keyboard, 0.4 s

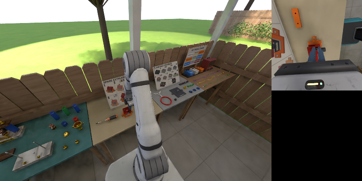R -56 680 547, 0 100 -1, 46 -1 -89, 8. Base. Camera 768, 0 65 76, 100 0 0

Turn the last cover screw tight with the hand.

> e51 x8
